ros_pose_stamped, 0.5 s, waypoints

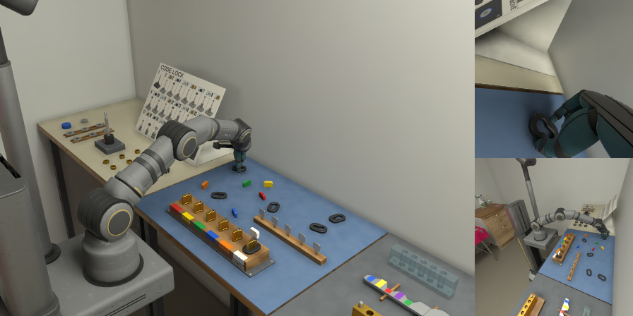R 659 204 16, 0 0 -100, 77 64 0, 17, tips 13 18 104, 13 59 105, 5 37 58. Base. Camera -308 -900 823, 58 67 -47, 76 -65 1
pose: {position: {x: 0.6588, y: 0.2037, z: 0.0159}, orientation: {x: 0.423, y: 0.906, z: 0.000, w: 0.001}}
gripper: {position: 0.0170}
thumb: {thumb_x: 0.0129, thumb_y: 0.0184, thumb_z: 0.1045}
index: {index_x: 0.0127, index_y: 0.0591, index_z: 0.1053}
middle: {middle_x: 0.0053, middle_y: 0.0369, middle_z: 0.0581}
base: {forward: 0.0000, left: 0.0000, turn_left: 0.000}

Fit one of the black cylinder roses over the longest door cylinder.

pose: {position: {x: 0.6017, y: 0.1740, z: 0.0548}, orientation: {x: 0.607, y: 0.795, z: -0.004, w: -0.001}}
gripper: {position: 0.0021}
thumb: {thumb_x: 0.0144, thumb_y: 0.0388, thumb_z: 0.0988}
index: {index_x: 0.0155, index_y: 0.0382, index_z: 0.0993}
middle: {middle_x: 0.0054, middle_y: 0.0369, middle_z: 0.0549}
base: {forward: 0.0001, left: 0.0002, turn_left: 0.000}
